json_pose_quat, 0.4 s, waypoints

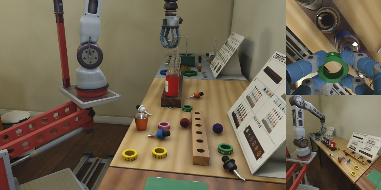R 701 -157 241, 0 -1 -100, 13 -99 1, 15, tips 19 -15 145, 18 16 146, -18 15 145, -18 -17 145. Base. Camera -188 -1155 400, 55 77 -31, 81 -58 -1
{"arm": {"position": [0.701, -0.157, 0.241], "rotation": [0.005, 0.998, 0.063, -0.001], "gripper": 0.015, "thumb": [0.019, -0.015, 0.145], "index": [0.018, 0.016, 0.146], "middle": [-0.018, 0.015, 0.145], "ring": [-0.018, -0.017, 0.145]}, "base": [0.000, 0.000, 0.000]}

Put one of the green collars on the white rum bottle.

{"arm": {"position": [0.797, -0.095, 0.238], "rotation": [0.000, 0.996, 0.086, 0.004], "gripper": 0.001, "thumb": [0.017, 0.004, 0.136], "index": [0.020, -0.014, 0.130], "middle": [-0.016, -0.012, 0.130], "ring": [-0.016, 0.012, 0.130]}}
